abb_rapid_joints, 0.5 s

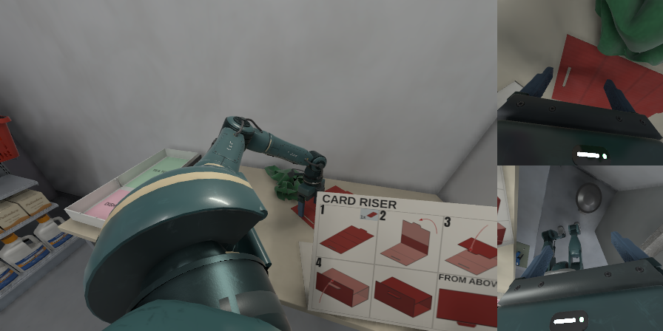R joints -16 130 39 121 -49 85 -132, 335 -248 328, 0 0 -100, 0 -100 0, 110. L joints 97 67 -122 81 -77 63 -63, 468 449 34, 3 -10 -99, 95 30 0, 96. Torso joints 401. Base. Head 69 31. Camera 62 84 532, 31 80 -52, 93 -36 0
T_ROB_R: MoveAbsJ [-16.1,129.5,39.2,120.6,-48.9,84.6,-132.1], vmax, fine, tool0;
T_ROB_R: g_MoveTo 110.0;
T_ROB_L: MoveAbsJ [97.1,66.7,-121.8,81.0,-76.7,62.6,-63.4], vmax, fine, tool0;
T_ROB_L: g_MoveTo 96.4;
Set_torso [401.1];
Set_base [0.0,0.0,0.0];
Set_head [68.7,31.4];

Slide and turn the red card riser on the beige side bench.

T_ROB_L: MoveAbsJ [98.0,66.0,-122.4,85.8,-84.6,58.7,-1.5], vmax, fine, tool0;
Set_base [0.1,0.0,0.0];
